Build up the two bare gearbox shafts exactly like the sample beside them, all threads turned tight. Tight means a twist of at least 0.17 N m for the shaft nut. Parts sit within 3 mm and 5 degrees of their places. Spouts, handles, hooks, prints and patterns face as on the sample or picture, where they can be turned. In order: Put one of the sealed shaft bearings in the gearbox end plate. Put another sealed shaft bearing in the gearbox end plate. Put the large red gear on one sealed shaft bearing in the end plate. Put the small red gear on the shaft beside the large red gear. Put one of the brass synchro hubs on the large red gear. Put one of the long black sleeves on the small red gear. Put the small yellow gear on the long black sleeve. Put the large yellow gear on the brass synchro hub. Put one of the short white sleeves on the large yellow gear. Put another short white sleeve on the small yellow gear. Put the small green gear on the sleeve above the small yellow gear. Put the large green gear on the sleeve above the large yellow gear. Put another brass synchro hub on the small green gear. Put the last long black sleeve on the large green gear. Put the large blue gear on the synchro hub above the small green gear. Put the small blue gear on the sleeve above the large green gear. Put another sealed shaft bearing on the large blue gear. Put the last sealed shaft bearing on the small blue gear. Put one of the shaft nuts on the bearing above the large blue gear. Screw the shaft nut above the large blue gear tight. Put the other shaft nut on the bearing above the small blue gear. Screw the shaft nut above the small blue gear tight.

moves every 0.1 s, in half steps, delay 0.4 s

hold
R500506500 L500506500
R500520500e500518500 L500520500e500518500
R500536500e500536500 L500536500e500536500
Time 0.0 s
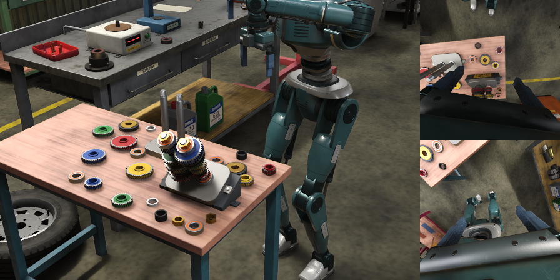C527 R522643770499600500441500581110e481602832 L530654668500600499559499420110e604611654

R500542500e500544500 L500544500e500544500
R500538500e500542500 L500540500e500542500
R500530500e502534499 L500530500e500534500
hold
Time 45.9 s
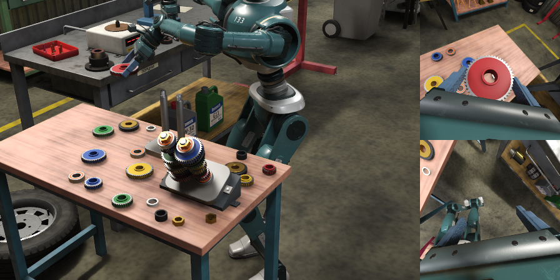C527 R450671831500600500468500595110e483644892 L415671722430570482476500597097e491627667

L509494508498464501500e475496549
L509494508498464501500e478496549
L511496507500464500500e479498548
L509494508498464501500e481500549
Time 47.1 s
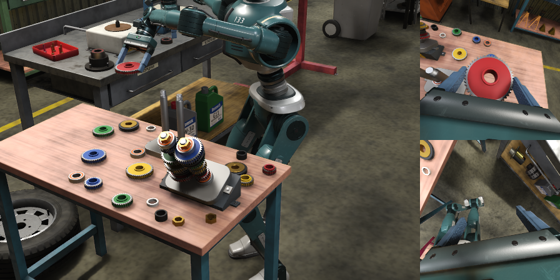C527 R450671831500600500468500595110e483644892 L419671726461569440416500554097e480622695

hold
hold
B498499504
B495495515
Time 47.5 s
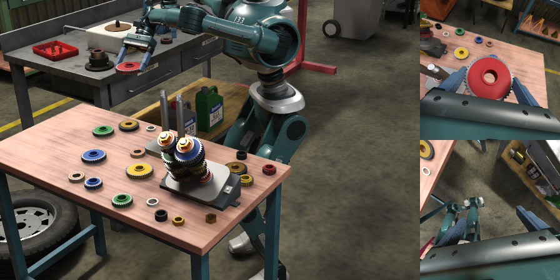C527 R450671831500600500468500595110e483644892 L419671726462569438415500552097e479621697

L503494500 B492490531
B489484546
B485480557
B483478565
B482477569
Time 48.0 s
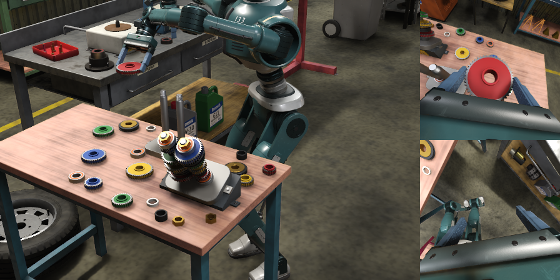C527 R449671830500600500465500594110e479644892 L421671724464569437413500549097e484621696

B483476569
B484478564
B486481555
B489486543
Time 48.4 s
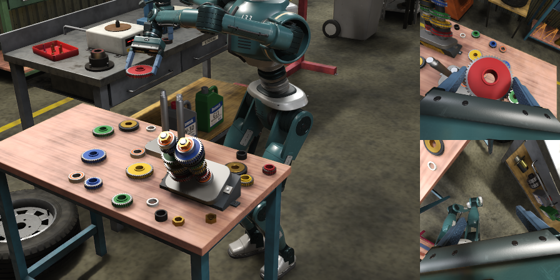C527 R443671822500600500449500586110e461644888 L435671713476569432406500533097e502621697

B493491529
B497496513
hold
hold
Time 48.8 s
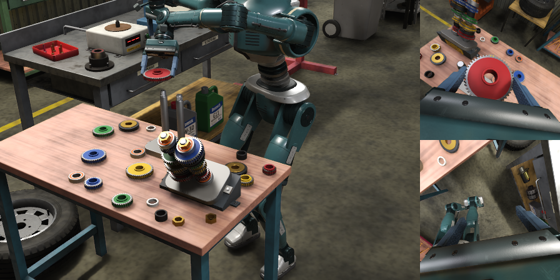C527 R438671814500600500434500576110e445644882 L450671705489569429401500516097e518621701

hold
hold
L501506502
L500518503
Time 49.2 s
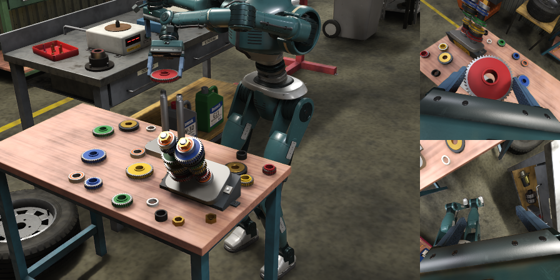C527 R437671812500600500432500573110e443644881 L453671704491569428401500512097e520621702

L500528503
L500530503500502500500
L500522503
L498512501
